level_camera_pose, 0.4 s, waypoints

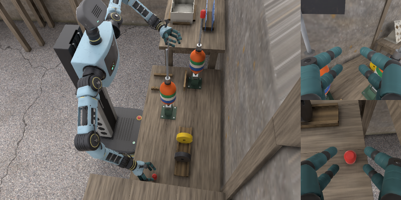R -112 1453 427, 67 73 -15, -22 1 -97, 46, tips 19 -31 131, 19 31 131, -19 31 131, -19 -31 131. L 81 1064 1138, 62 18 -76, -76 -11 -65, 30, tips 19 23 131, 19 -23 131, -19 -23 131, -19 23 131. Base. Camera 2125, -7 83 55, 100 8 0
R472863357567573485478501403046t500500500i500500500m500500500r500500500 L520766534562518424424489435030t500500500i500500500m500500500r500500500 B500500500

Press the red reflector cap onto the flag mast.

R472865357567573485477500403046 L520766535562518424424489435031m500500499
